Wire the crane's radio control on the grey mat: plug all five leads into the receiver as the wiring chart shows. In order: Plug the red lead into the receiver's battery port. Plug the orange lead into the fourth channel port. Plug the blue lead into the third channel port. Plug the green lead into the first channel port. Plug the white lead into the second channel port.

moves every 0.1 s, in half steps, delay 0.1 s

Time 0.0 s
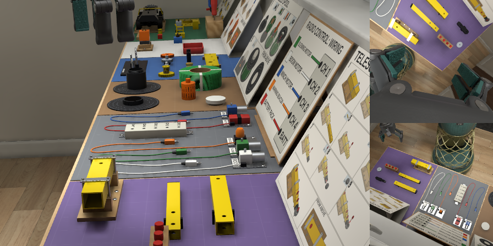C518 R460536469499600500537500407112e360441525

hold
R501500501
R506504506
R516512513499498496500
R528520520499496493500
R538526530499494493500
R548532537499492490500
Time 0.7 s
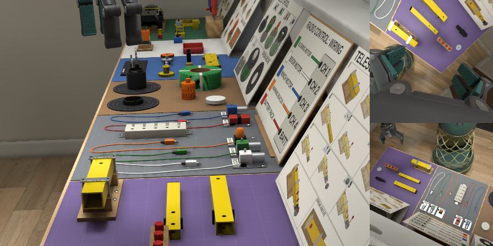C518 R465539473502600499539498408112e363442526

R557542548499490487500
R564548558497490486500e525510503
R570554569499490482500
R574560579500490480500
R577566590501488479500
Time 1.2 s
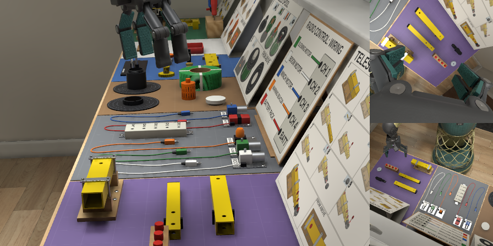C518 R482552488515599498547491412112e372446528

R578572603503488477500
R573574611504490476500e540520506
R567574620506490475500e540522503
R564574628508492472500e542524503
R558578637511494472500
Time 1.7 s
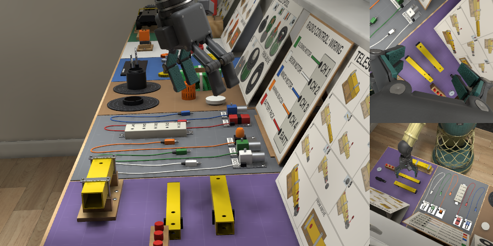C518 R502572517534594503553483417112e383453532

R549576641513496473500
R536570643513498473500
R526566644514500474500
R516560643515502476500
R508554637517504477500
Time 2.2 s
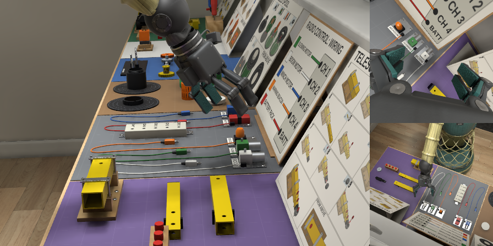C518 R513593556555583513550480416112e395463537

R496544632517508477500e548530486
R488532626518510479500e547530481
R479524617518514482500e544528484
R475512610520516483500e541528484
R469502599517518486500e538526484
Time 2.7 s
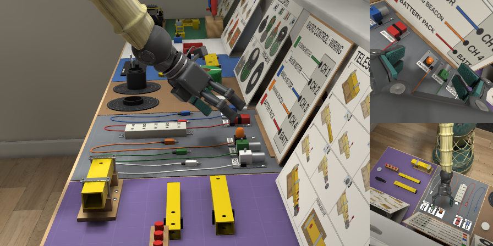C518 R511603590571569518537485408112e405472537

R464498585516518490500e532524487
R459494575514518491500e528522491
R458492565511520494500e525522494
R459490555510520496500e521520496
R458492545507518499500e518520499
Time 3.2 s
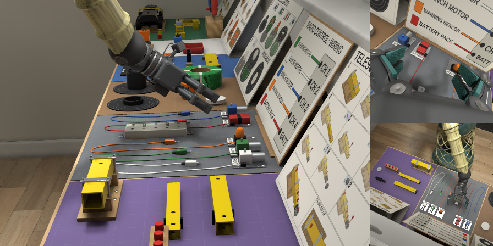C518 R500601611579561511518495402112e412478536

R459490538506516500500e516516499
R462488530504516501500e514514497
R465490524504514501500e513514499
R469492520503512500500e508512500
R475492514501510501500e507508501
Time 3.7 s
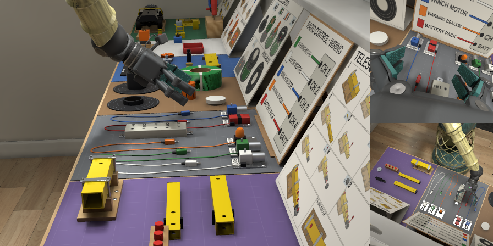C518 R490599620579561502503500400112e415482535

R479494510500508503500e506506500
R484496507e504504499
R492500503500502500500e503504500
hold
R499498501
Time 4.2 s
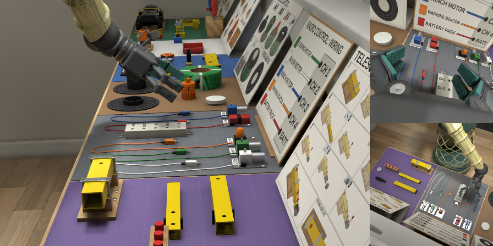C518 R486598622579561498498500400112e416483535

hold
hold
R500504500500500500460
R501508501500500500460
R501516501500500500460
R500522503500498500460
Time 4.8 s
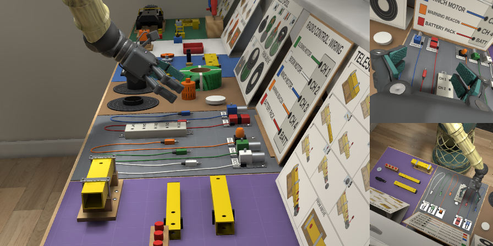C518 R486599622579561498498500400086e417484536

R500530503500498500460
R500536503500498500461
R500538503
R500538503
R501532501
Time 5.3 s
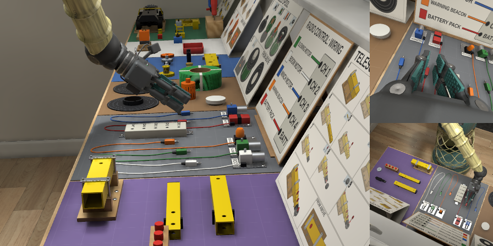C518 R486608623579562499499500400019e419489540

R500526500
R500518500
R500512500
hold
R500502500501500501481
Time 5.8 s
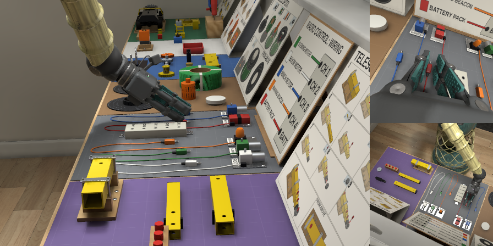C518 R486614623579562499499500400019e420492541

hold
hold
hold
hold
hold
R499484499
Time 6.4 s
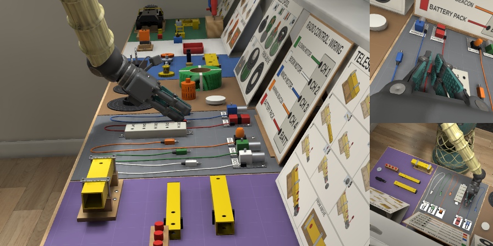C518 R486614623578562499499500400011e420492541

R497464497501502501500
R494446489513512513500
R493438479527526527500
R490446470537536537500
R487456468544542544500
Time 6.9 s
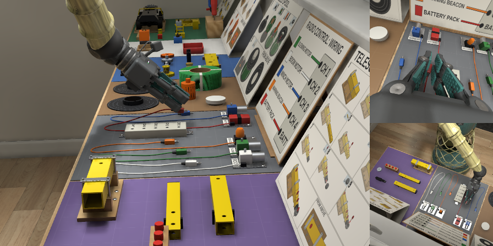C518 R485602620570572499485513402011e423485526

R483466466547544547500
R479472462547546549500
R473480459545546548500
R467486459547544547500
R462492459547546547500
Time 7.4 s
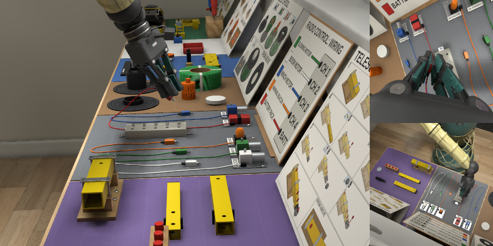C518 R479594610536593512437534430011e433489494

R460498458547544547500
R457506461547544547500
R453512462545544548500
R452520463544542547500
R450528468544540544500e507554397
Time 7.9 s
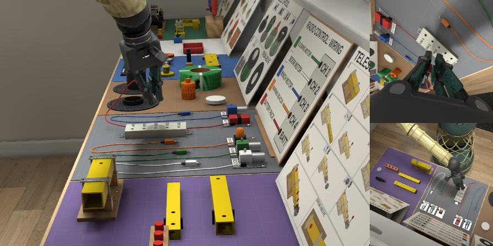C518 R467595599508590543405520477011e439501462

R452540475535532535500e503542426
R458550483523522523500e504534459
R473548496511512511500e507524487
R489534503e507512504
R497518503e504504507
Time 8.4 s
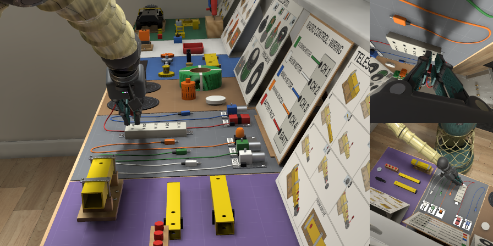C518 R457606595501578562400500501011e440508452

Re501502504
hold
hold
R497506500
R494514500
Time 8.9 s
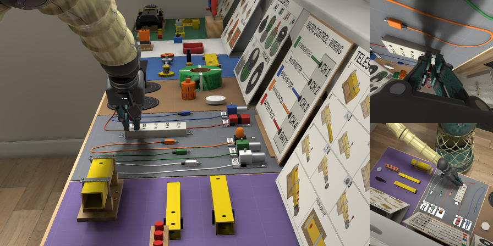C518 R457608595501579562400500501011e440509453

R497518500
R500516500
R500518500
R500520500
R500522500
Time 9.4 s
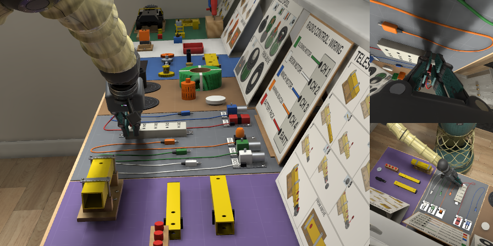C518 R457612595501578563400500501011e441510454

R499524501
R499522501496500501500
hold
hold
R500504500
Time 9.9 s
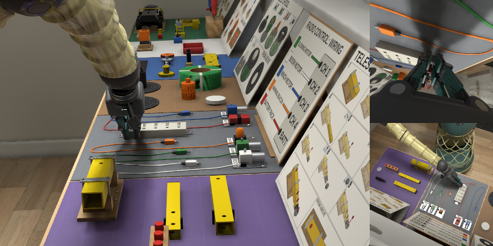C518 R457613595501577563400500501011e441511454

R500498500
R500496500
Re497490506
hold
hold
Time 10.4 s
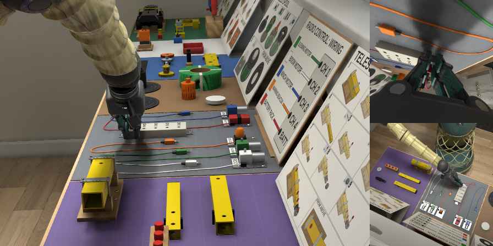C518 R457613595500579562400500501011e441510455

R499496499500500500510
R499496499500500500505
hold
hold
R500500500
R500488492
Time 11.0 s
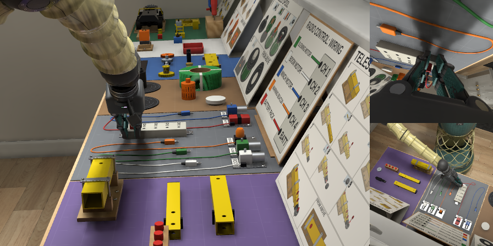C518 R457612595500579562400500501016e441509454

R503472480497498497500
R511458472484484484500
R520452469470470470500
R524454476459460462500
R527460484452454455500
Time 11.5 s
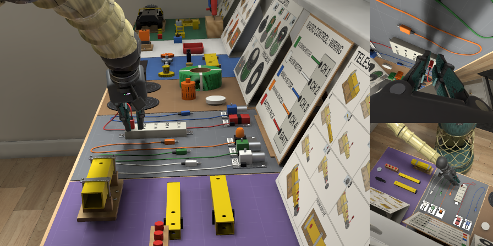C518 R459605589503585553401511489016e438505451

R531464491449452449500e472414585
R531468494449452449503e468416592
R534472497448452451500e466424596
R534480500448452451500
R533488504449452449500
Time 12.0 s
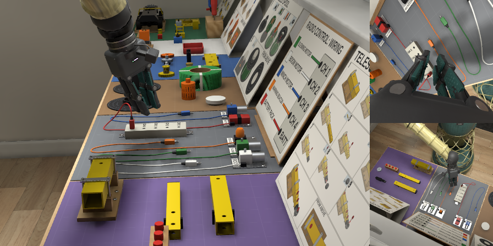C518 R469595586531594515433533434019e429482475

R528496506449452449500
R525504508447452448500
R521510510449452449500
R516518510456458456500
R514524506463466463500
